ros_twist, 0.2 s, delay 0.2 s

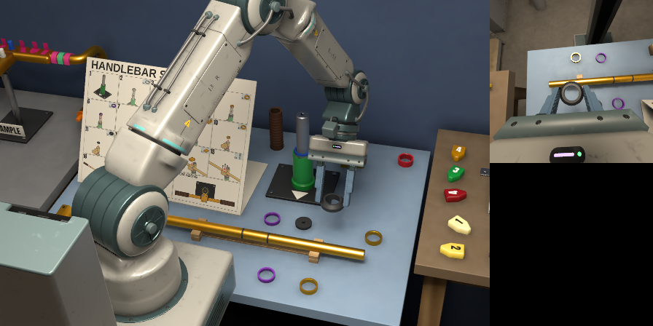R 434 -241 910, -53 -2 -85, -2 100 -1, 45. Base. Camera -603 -460 1860, 73 28 -63, 31 -95 -6

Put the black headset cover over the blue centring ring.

twist: {linear: {x: 0.177, y: 0.114, z: 0.144}, angular: {x: 0.00, y: 0.00, z: 0.00}}
gripper: {position: 0.035}
cmd_vel: {linear: {x: 0.000, y: 0.000}, angular: {z: 0.00}}
